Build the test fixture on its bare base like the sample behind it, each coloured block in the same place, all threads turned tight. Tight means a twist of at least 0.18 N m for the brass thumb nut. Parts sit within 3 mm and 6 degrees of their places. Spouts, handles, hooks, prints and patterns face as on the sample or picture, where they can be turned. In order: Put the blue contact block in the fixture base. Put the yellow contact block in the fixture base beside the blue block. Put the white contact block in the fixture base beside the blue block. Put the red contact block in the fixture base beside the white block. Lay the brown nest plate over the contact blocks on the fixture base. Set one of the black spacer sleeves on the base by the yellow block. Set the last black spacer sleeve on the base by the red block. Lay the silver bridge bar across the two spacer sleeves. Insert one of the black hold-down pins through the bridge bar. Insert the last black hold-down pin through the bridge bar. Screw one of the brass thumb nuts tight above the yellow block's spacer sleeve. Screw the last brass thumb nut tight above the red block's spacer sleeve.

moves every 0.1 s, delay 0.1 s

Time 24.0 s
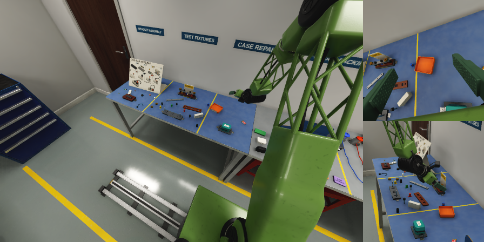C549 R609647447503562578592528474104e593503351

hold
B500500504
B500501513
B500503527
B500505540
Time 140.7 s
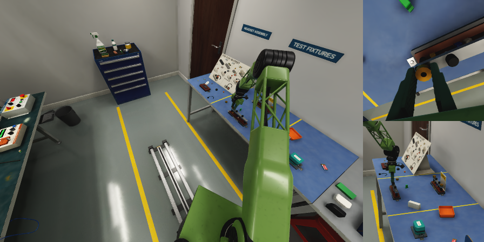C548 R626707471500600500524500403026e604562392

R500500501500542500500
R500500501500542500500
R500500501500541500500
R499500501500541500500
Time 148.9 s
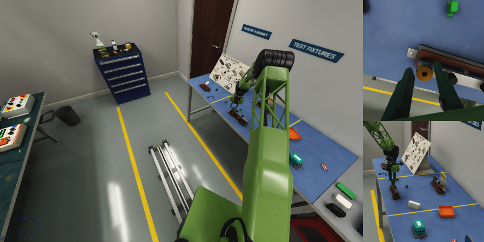C549 R626707471500600500587500451035e604563392

R501500500500502500488
R501500500500506500500
R500500500500520500500
R499500500500534500500
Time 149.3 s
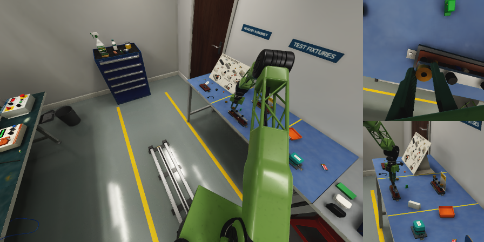C549 R626707471500600500583500445026e604563392

R499499500500540500500
R499499500500541500500
R499499501500542500500
R499499501500542500500
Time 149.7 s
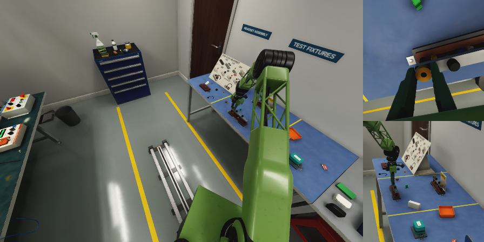C549 R626707471500600500539500408025e604563392

R499499501500542500500
R499499501500542500500
R498499501500542500500
R498499502500542500500
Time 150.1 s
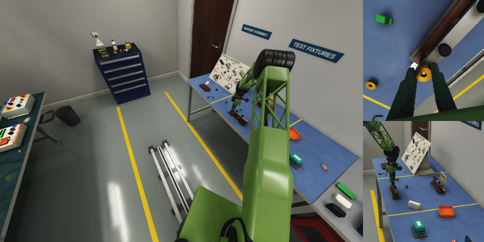C549 R626707471500600500478500403025e604563392

R498499502500541500500
R499499502500541500500
R499499502500542500500
R499499502500542500500
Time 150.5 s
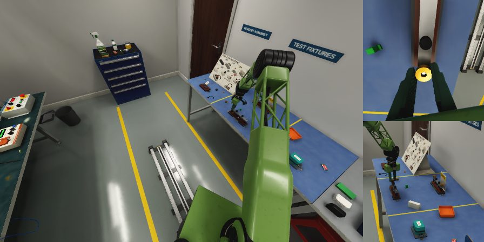C548 R626707471500600500426500433025e604562392

R499499503500542500500
R499499503500542500500
R499499503501542500500
R499499503501542500500
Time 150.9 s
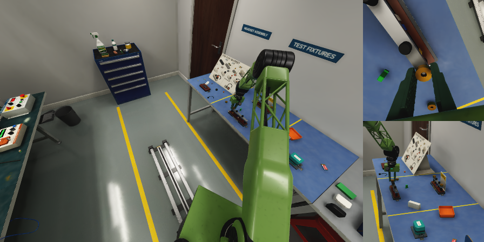C548 R626707471500600499401500489025e604563393

R499499503501542500500
R500499503501542500500
R500499503500542499500
R500499503500541499500
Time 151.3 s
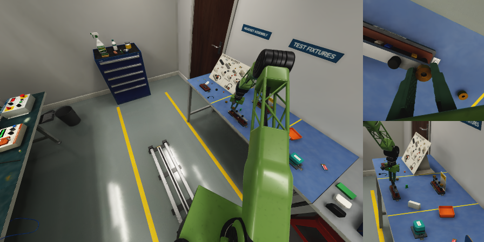C548 R626707471499600499413500549025e604563392

R500499503501541500500
R500499503501542500500
R500499503500542499500
R501499502500542499500
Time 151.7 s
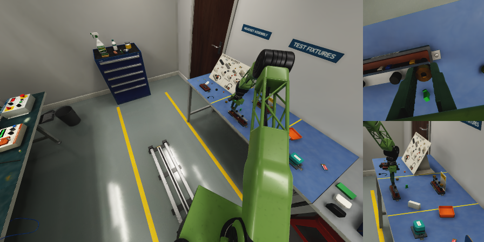C548 R626707471499600499457500590025e604563393

R501499502500542499500
R501499502500542500500
R500499502500542500500
R501499502500542499500
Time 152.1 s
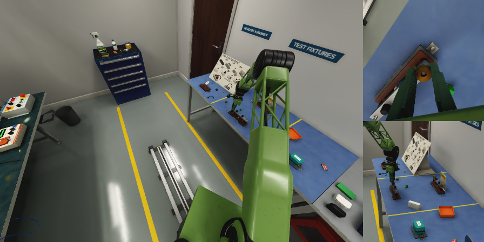C549 R626707471499600499518501598025e604563393

R501499501500541499500
R501499501500541500500
R500499501500542500500
R500499501500542500500
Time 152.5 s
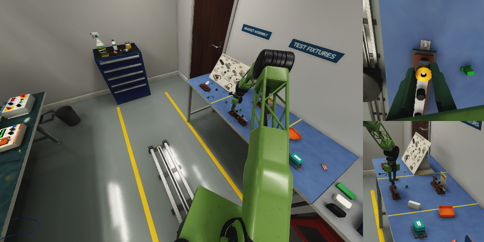C549 R626707471500600500571501571025e604563392

R500499501500542500500
R500499501500543499500
R500500500500542499500
R500500499500531500500
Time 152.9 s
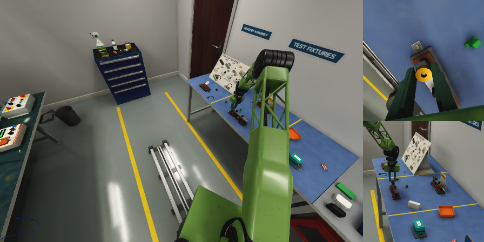C549 R626707472500600500599500516027e604563392

R500500499500515501500
hold
hold
R500500500500484500510
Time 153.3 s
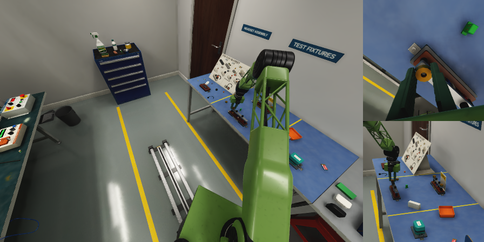C549 R626707472500600500600500496026e604563392

R500500500500467500509
R500500500500460500500
R500500500500459500500
R499500500500459500500
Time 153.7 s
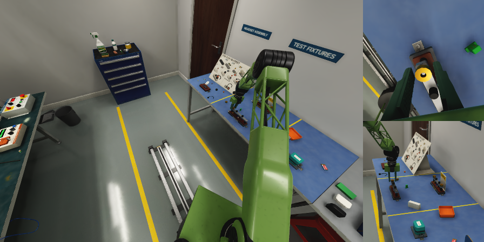C549 R626707472500600500591500542035e604563392

R499500500500459500500
R500500500500459500500
R501500500500459500500
R500500500500459500500
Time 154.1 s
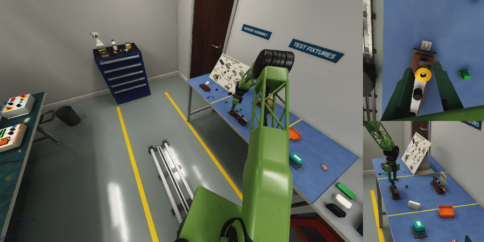C549 R626707472500600500550500586035e604563393

R500500500500458500500
R500499500500458501500
R500500500500459501500
R500500500500459500500
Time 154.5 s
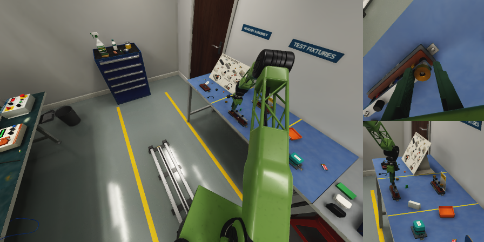C549 R626707472499600500490500600035e604563393

R500500500500459500500
R500500500500459500500
R500500500500459500500
R500500500500458500500
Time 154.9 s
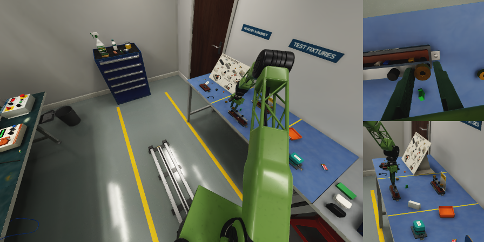C549 R626707472500600500435500576035e604563393

R500500500501458500500
R500500500501459500500
R500500500500459500500
R500500500499459500500
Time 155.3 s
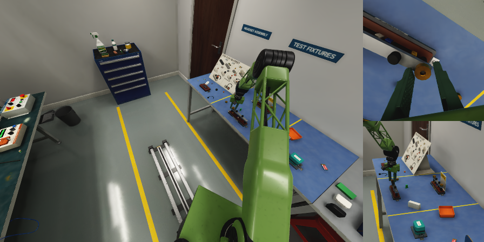C549 R626707472500600500403500524035e604562392

R500500500500459500500
R500500500500459500500
R500500500500458500500
R500500500500458500500
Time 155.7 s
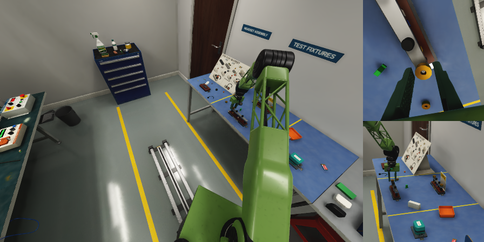C548 R626707472500600500407500463035e604563393

R500500500500459500500
R500500500500459500500
R500501500500459500500
R500500500500459500500
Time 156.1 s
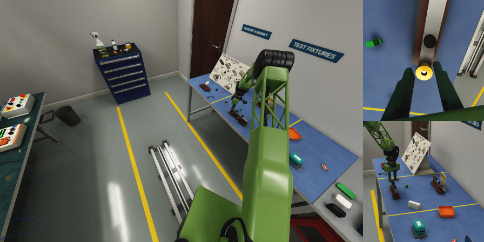C549 R626707472500600500446500416035e604563392

R500499500500459500500
R500500500500458500500
R500500500500458501500
R500500500500459501500
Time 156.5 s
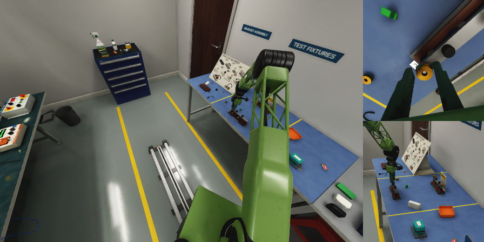C549 R626707472500600500505500400035e604563393

R500500500500459500500
R500500500500459500500
R500500500501459500500
R500500500501459500500
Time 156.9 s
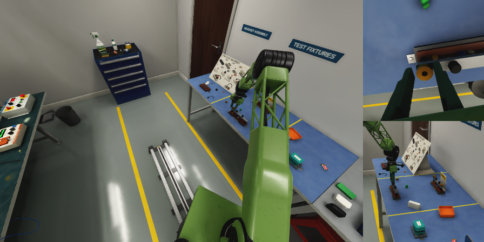C549 R626707472500600499561500421035e604563393

R500499500500466500500
R500500500500482500500
hold
hold
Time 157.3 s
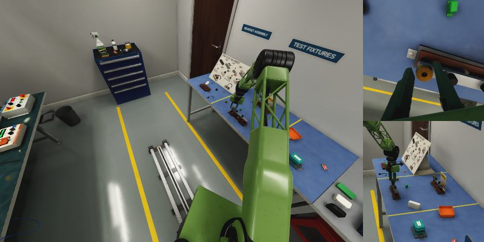C549 R626707471500600500587500451035e604563392

hold
R500500500500502500466
R500500500500504500500
R500500500500509500500
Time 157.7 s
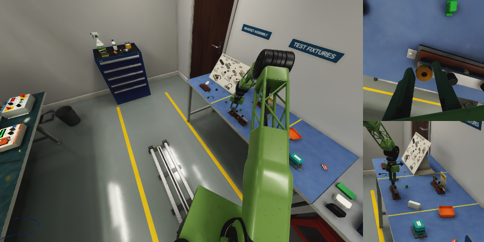C549 R626707472500600500586500449028e604563392

R499500500500516500500
R499500500499527500500
R499500500499536500500
R500500500500499500500
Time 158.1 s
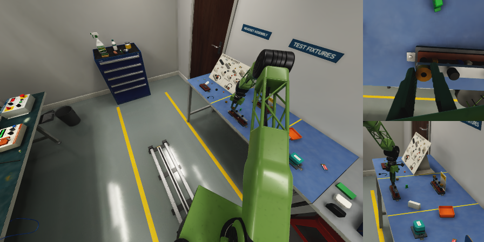C549 R626707471500600500568500427025e604563392

hold
hold
hold
hold
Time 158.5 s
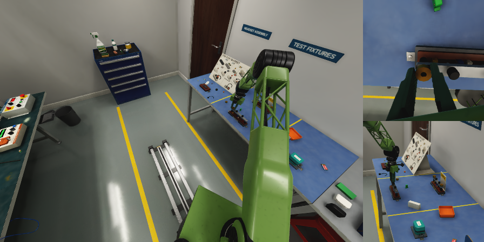C549 R626707471500600500572500431025e604563392

R500500501500515500500
R500500501500531500500
R500500501500530500500
hold
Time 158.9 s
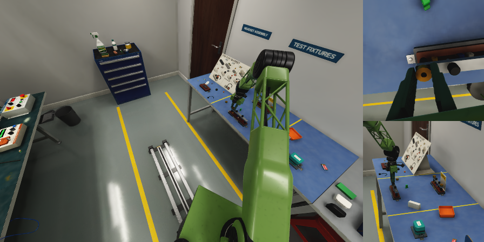C549 R627707471500600500553500415026e604563393

R499500500500506500500
hold
R500500500500500500500
hold
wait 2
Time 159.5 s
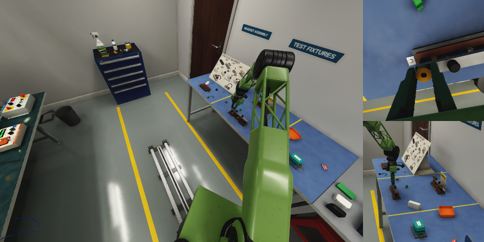C549 R627707471500600500547500412025e604563392

hold
R500500500
hold
hold
hold
R500500500500500500510
R500500500500500500508
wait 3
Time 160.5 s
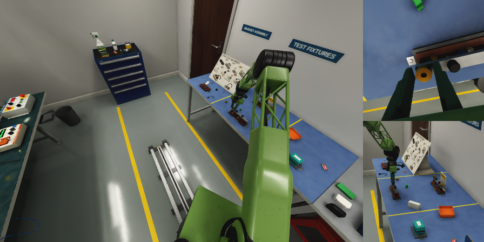C549 R627707471500600500547500412034e604563392

hold
R500491500500502500500
R499482503
R497480517
R496488533
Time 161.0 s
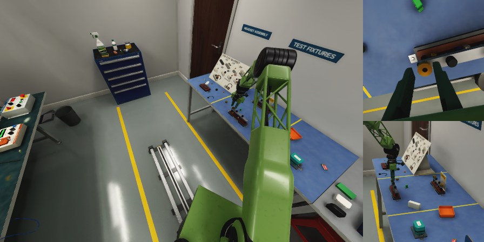C548 R627702473500600500546500411034e604560392

R496499544500501500500
R496506547501501500509
R495512547
R495516546
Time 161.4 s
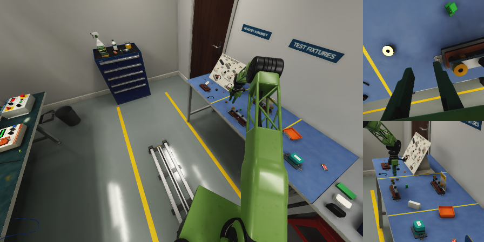C548 R624702491500600500545500411040e601572397

R495518542
R496519536
R498519525
R500516515
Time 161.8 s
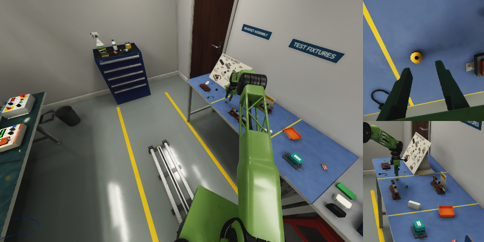C549 R622709508500600500545500411043e599596404

R500509507
hold
hold
hold
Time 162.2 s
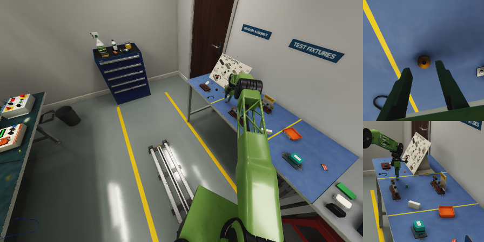C549 R622713510500600500545500411043e599605406

R501509500500500500495
R502518500500500500491
R502521500
R501518499
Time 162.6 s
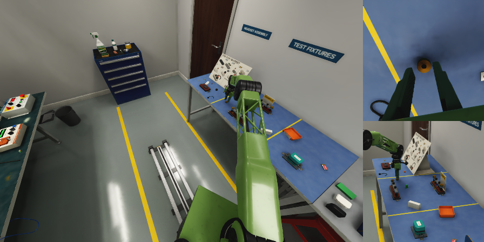C549 R623717510500600500545500411034e599608406

R500511499
R500507500
hold
R500502500
